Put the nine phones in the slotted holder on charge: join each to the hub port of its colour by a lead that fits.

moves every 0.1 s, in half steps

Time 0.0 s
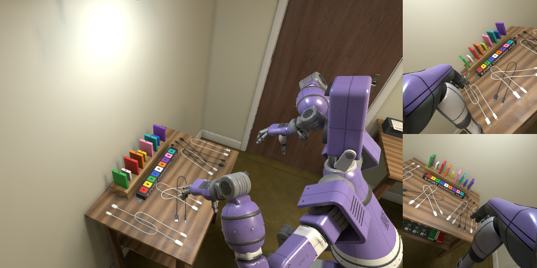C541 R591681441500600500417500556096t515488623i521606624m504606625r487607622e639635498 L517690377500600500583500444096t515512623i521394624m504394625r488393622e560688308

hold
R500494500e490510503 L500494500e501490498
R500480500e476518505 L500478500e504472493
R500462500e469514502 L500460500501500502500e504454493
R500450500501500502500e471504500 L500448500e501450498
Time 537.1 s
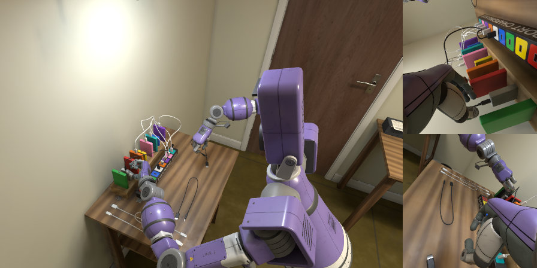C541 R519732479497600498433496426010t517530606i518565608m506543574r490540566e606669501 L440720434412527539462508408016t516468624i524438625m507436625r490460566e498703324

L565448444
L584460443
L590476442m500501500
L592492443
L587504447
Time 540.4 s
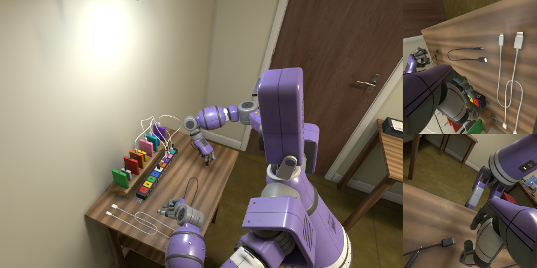C541 R527746478503600498579497439014t518527606i518567608m506543574r490540566e572676494 L481726388417547529448451430020t515471625i524436625m506436625r490460566e507684286

R510516497500440500500
R512518497500438500500
R512518497502440499500
R510516497502446499500
R508512498500456500500
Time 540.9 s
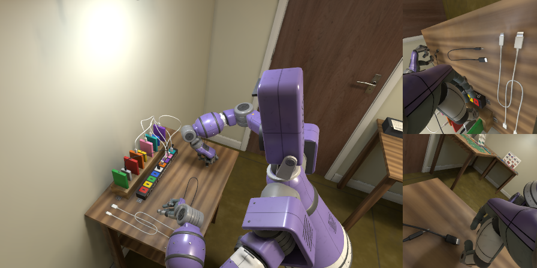C541 R530750477503600500599497487014t518527606i518567608m506543574r490540566e568678492 L481726388417547529448451430020t515471625i524436625m506436625r490460566e507684286

R506508498500470500500e493494498
R504506499500482500500
R500502500
hold
hold
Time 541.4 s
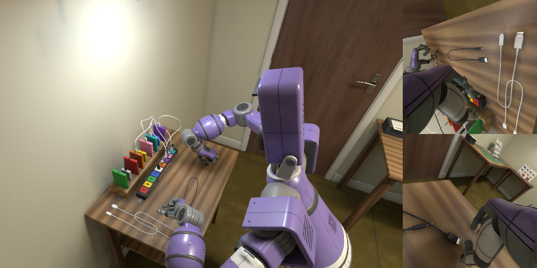C541 R531751477503600500600497502014t518527606i518567608m506543574r490540566e568677492 L481726388417547529448451430020t515471625i524436625m506436625r490460566e507684286

R500512506500502500500
R499528513
R498540515499502498500
R497540513
R499532511
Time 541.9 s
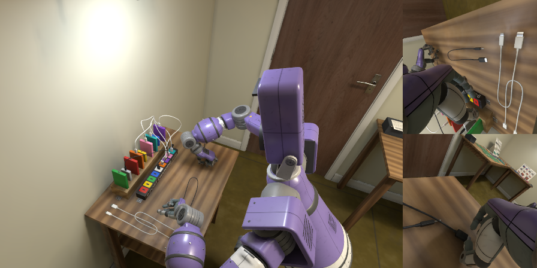C541 R530759480504600500600496500014t518527606i518567608m506543574r490540566e566680490 L481726388417547529448451430020t515471625i524436625m506436625r490460566e507684286

R502524506
R500518500
R500516500
R500510500
R500504500
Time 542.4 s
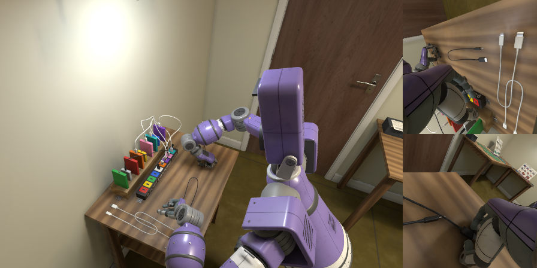C541 R530763480504600500600496500014t518527606i518567608m506543574r490540566e566683489 L481726388417547529448451430020t515471625i524436625m506436625r490460566e507684286

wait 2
Rt500504500i500495500
hold
Rt500504500i500495500
R500502500t500503500i501495500
R500506500i501495500
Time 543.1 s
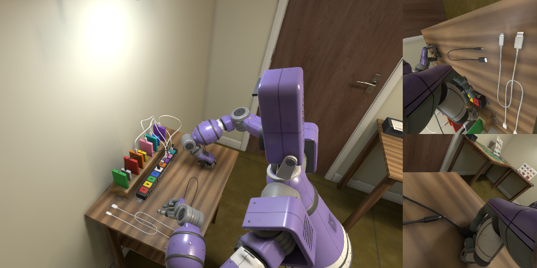C541 R530763480504600500600496500006t518531606i518561608m506543574r490540566e566683489 L481726388417547529448451430020t515471625i524436625m506436625r490460566e507684286

R500508500t500502500i501495500
R500510500t500502499i500497498m500500499
Rt501507497i501493496m500500497r500500497
Rt501510495i502490494
Rt501509496m500500497r500500497
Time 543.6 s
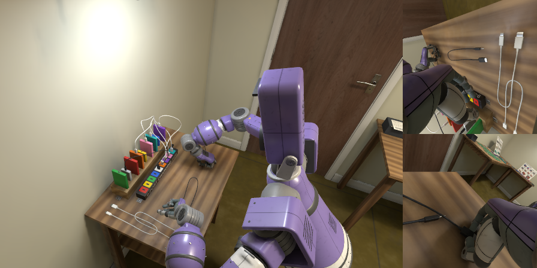C541 R530763480504600500600496500004t518533605i519560607m506544572r490540563e566683489 L481726388417547529448451430020t515471625i524436625m506436625r490460566e507684286

Rt501510496i502487495m500500497r500500497
Rm500500497
Rm500500497r500500497
hold
Ri502487494m500500497r500501497
